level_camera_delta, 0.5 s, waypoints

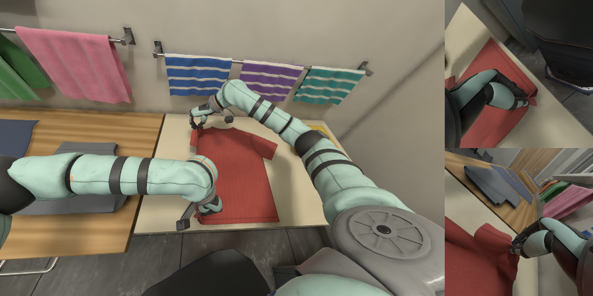R -60 418 428, -16 99 -1, -99 -16 2, 0, tips 13 34 105, 17 45 105, 3 40 106. L -13 474 127, -43 90 -2, -90 -43 -6, 0, tips 13 -33 105, 19 -43 106, 4 -41 105. Base. Head -26 39. Camera 1263, 8 78 62, 99 -10 0

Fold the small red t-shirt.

R532488502499500505501t504533481i500481490m502487492 L512498500499500513500t504466481i496524487m500510494 B500499500
